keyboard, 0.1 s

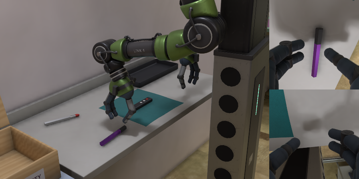R 204 573 1381, 0 100 0, 66 0 75, 46, tips 0 -32 146, 12 31 146, -12 31 146. L -73 577 1103, -12 99 7, 81 14 -57, 32, tips 0 25 145, 12 -24 146, -12 -24 147. Base. Camera 642, -1 40 92, 100 3 0

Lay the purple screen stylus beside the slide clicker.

-
